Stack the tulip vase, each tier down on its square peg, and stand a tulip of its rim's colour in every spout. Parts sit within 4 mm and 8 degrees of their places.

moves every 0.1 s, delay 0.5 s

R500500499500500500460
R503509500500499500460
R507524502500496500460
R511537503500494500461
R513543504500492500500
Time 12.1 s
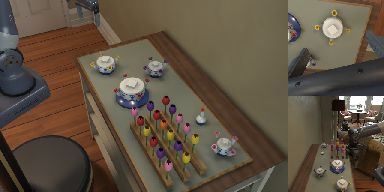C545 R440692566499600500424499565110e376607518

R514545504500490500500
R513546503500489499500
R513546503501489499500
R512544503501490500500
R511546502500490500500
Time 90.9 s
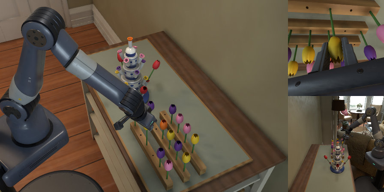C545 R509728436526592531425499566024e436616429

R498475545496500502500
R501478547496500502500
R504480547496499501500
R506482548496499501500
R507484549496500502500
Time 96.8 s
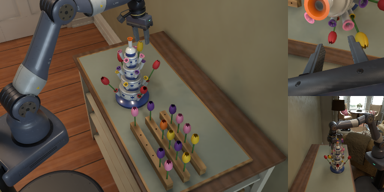C545 R506695524512599494421513560046e435623473

R515513448500498502500
R514515448501497502500
R513517448501497502500
R512517449500498502500
R512518449500498502500
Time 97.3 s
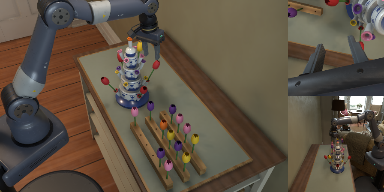C545 R515697496508600496418509557046e437619460

R511519449501498502500
R511520449501498502500
R510520449500498502500
R510522450500498502500
R509523451500498501500
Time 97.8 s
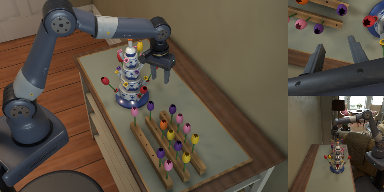C545 R523706468504600498415504553046e443620450

R508527454500498501500
R506531461
R503535475500499501500
R500536489
R500533497
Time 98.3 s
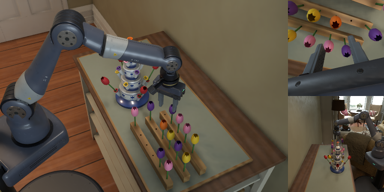C545 R529718441500600500413500550046e451626439

R499526500
R499514501
hold
hold
hold
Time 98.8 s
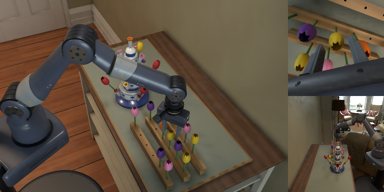C545 R531736429498600500413498548046e460634434

hold
hold
R499499501
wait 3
R499500500500500500476
hold
hold
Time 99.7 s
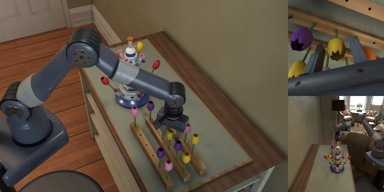C545 R531740430499600500413499549046e461635434

R499499500
hold
hold
R499490500
R499473500
R499459500500500499497
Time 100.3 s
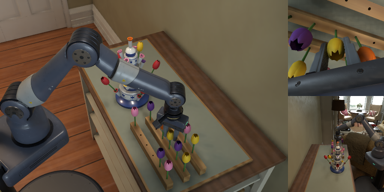C545 R531740430499600500413499549028e461635434

R498453501500500499497
R489455504500501499500
R476460510499501498500
R466467516499501497500
R460472522499502497500
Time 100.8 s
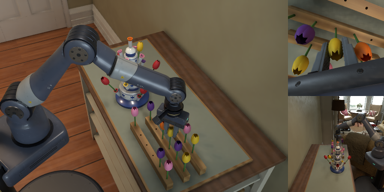C545 R531730430499600500413499548025e457631434

R459476526499502497500
R459478529499502496500
R461480531500502496500
R463480535500502496500
R466480538499503496500
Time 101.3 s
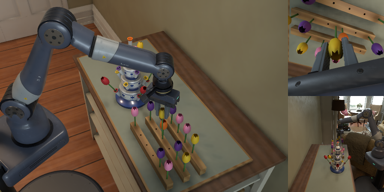C545 R520711435503600499413503550025e443620436

R468480539499503495500
R471481541499502495500
R473481542499502496500
R476481544499503496500
R478482545499503495500
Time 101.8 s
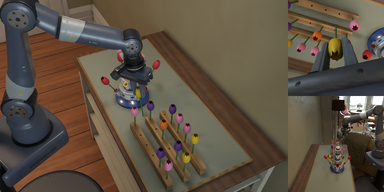C545 R499700452511599497416511553025e418608441

R479483547499502495500
R480485547500502495500
R480487549500502495500
R480490549499502496500
R480495549499503496500
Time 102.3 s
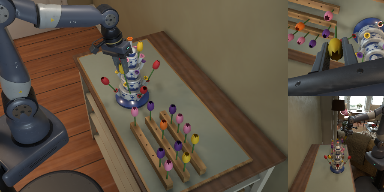C545 R483689477521597493421521557025e400605442

R479499550500503496500
R479507547500502496500
R478515543499501496500
R480525538499501496500
R483534530500502497500
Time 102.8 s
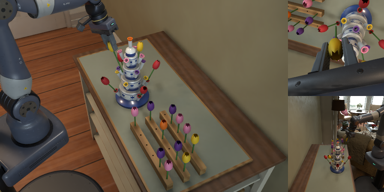C545 R471683503530595489426530560025e401605447

R491538517500502498500
R501535506
R505524499500500499500
R503510498
hold
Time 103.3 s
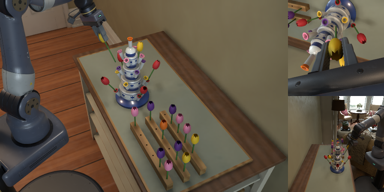C545 R460693525537592486431537562025e404609462

hold
hold
hold
R501500498
R502500497
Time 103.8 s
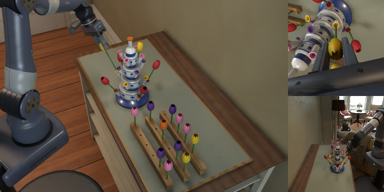C545 R461704527538591486432538563025e407611467

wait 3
R502504499
R504510498
R507517497
R509521496
R509520496
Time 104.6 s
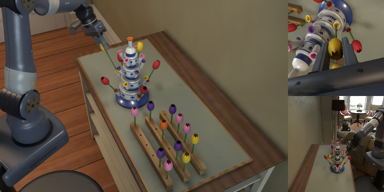C545 R461704526538591486432538563025e407611467

R507517497
R504510498500500500500
hold
hold
R500499499500500500517
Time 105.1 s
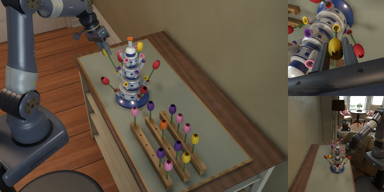C545 R464712525538591486432538563025e409612469

hold
hold
hold
R499497499
R494485501
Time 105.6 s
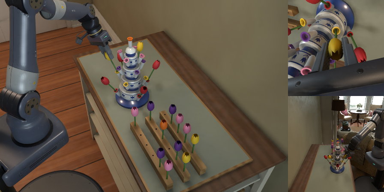C545 R466715525538591485432538563025e411613472

R490472502
R493469495
R500473485501499501504
R512479472502498502500
R523484461502498503500
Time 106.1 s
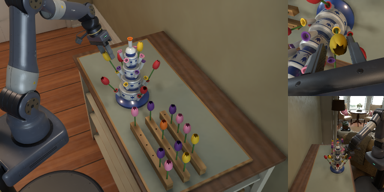C545 R465714525538591485432538563042e411613471

R529491457502499503500
R531497455501498503500
R532502456502498503500
R533504457502498504500
R534506459502497504500
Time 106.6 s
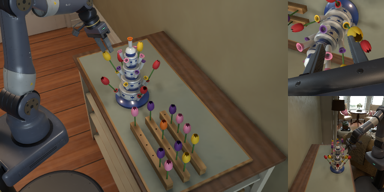C545 R466701517536592488430536562046e406609461

R535508459502497503500
R536509459502497503500
R535509461502497504500
R536510461502497504500
R536511461502497504500
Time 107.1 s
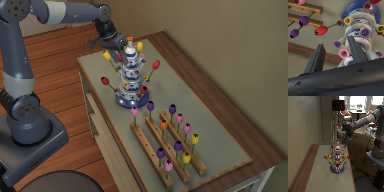C545 R486701492529595494425527560046e409607450

R536511462503498504500
R536510462503498503500
R536510462502497503500
R536510462502497504500
R537510462502497504500
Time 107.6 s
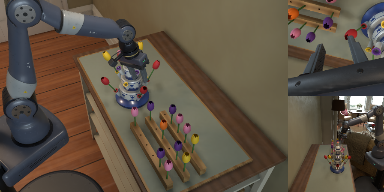C545 R505706471522598500420518557046e421610447

R537510462502497503500
R536511462502498503500
R536512462502498503500
R536514462502498503500
R534516464502498502500
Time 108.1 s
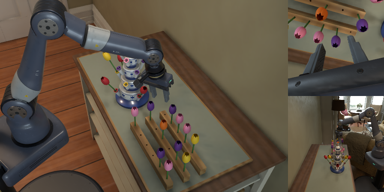C545 R524711453515599506416510554046e437616443

R532522468501498502500
R527527475501498502500
R517533487
R508535497
R502531503
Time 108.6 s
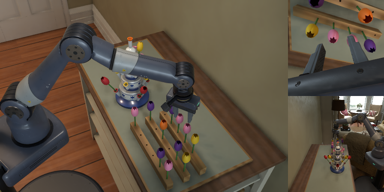C545 R546719431508599511413501550046e461635432

R501525503
R500513502
R499504501
hold
hold
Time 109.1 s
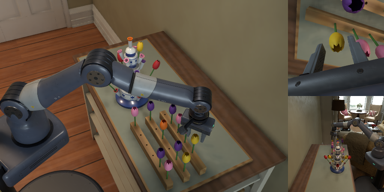C545 R554735424505599512412499548046e471649428

hold
hold
R498499502
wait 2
R499499500
hold
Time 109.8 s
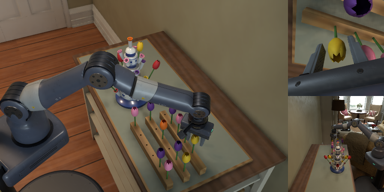C545 R555740425506599512413499548046e472652428

R499499500501500500477
hold
R499499500500500500500
hold
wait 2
R499496500
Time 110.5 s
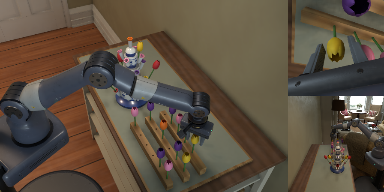C545 R554740425506599512413499548043e472652428

R499483500
R499467500499500500496
R499454500
R498448501500501501500
R497446503501502503500
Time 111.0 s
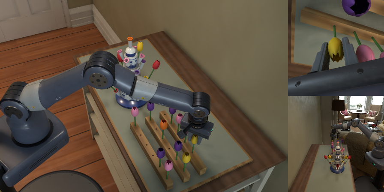C545 R554740425505599513413499548025e472652428

R495447506502502504500
R493449513502502505500
R490452521501502505500
R487464531501503505500
R484472541502503506500
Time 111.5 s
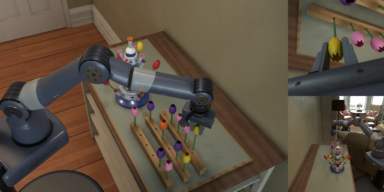C545 R554719425505599512413498549024e469646429

R484483548502503507500
R484490551502503506500
R484495552502503506500
R484496552502503507500
R484498552502503507500
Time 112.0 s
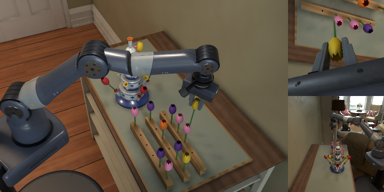C545 R550695437496599514416489553024e467643434

R484499552502503506500
R482501551502504506500
R481503550502503506500
R479505549502503506500
R477508547502503506500
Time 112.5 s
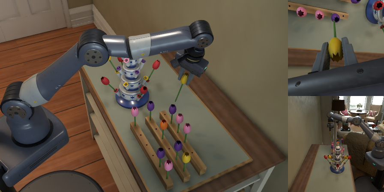C545 R541691464485597518421478557024e466642446

R474514544502503505500
R473519540501502504500
R477521528501502503500
R483521516501501502500
R491512506
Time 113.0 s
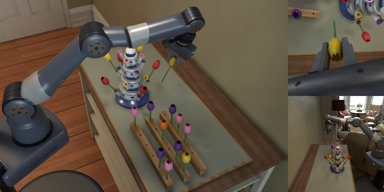C545 R531693491475595521428467561024e464642458

R497503501
hold
hold
hold
hold
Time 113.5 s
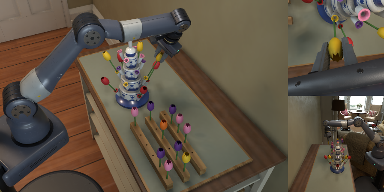C545 R520704507470592524432462563024e459638463

R499499498
hold
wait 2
R497504499500500501500
R495510500
R493516501500500501500
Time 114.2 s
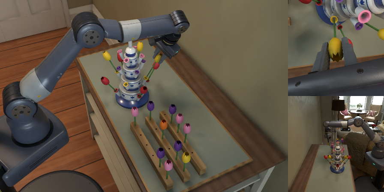C545 R520704507470592524432462563024e459638463

R490520503
R490520503
R492517502
R495509501
hold
hold
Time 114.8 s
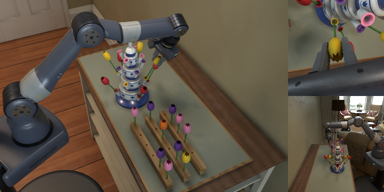C545 R518708507469592524433461563024e459638463

R499499499
R499499499500500500518
hold
hold
hold
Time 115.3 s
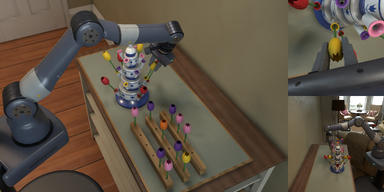C545 R515715508469592524433461563024e458637464

R500497499
R504485496
R508473490500500500504
R511471481499499499500
R512477472499499498500
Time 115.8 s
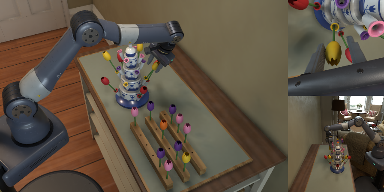C545 R515715508469592523433461563042e458637464

R513485461499498497500
R513491452498497496500
R513498448497497496500
R512502447497497495500
R511505448497497495500
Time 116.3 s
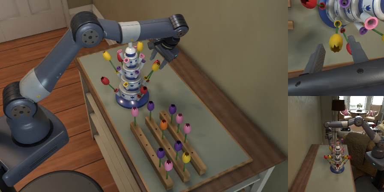C545 R520704501470593522432463563046e458637460

R511506447496496495500
R511508447496496495500
R510509448497496495500
R510510448497497494500
R510511448496497494500
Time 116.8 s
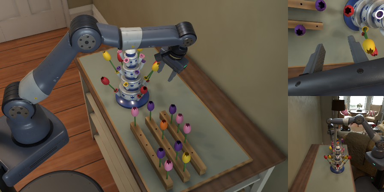C545 R527704474476596517425471560046e459634449

R510511450496496495500
R510512449496496495500
R510513449496497494500
R510515450497497495500
R510517452497497496500
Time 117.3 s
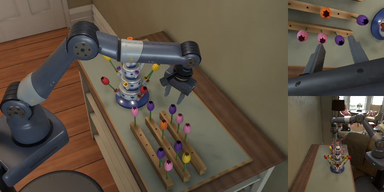C545 R534709446485598510419482556046e460633439

R510520453497497496500
R509524458497497495500
R507529465498498496500
R504532479498499498500
R501534492499499499500
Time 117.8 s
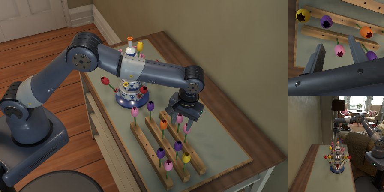C545 R539716421493600504415491552046e462636430

R499530499
R499523500
R499512501
hold
hold
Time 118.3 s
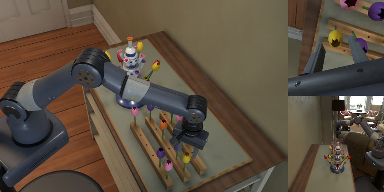C545 R544732403498600501413498549046e466644421

hold
hold
hold
hold
R499499501
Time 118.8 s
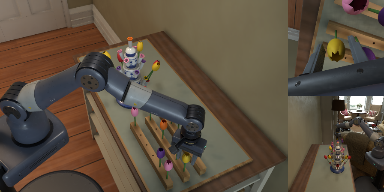C545 R543740404499600501412498548046e469648421

hold
hold
hold
R499499501500500499476
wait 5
R499491500
R499475500500500501500
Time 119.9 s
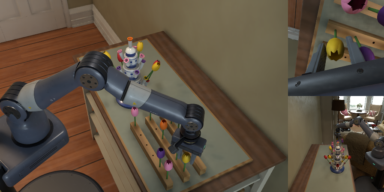C545 R543740404499600501412499548035e468647421

R499460500500500501497
R497455500500500500497
R490456502501501499500
R478459505503502499500
R468463512504502499500
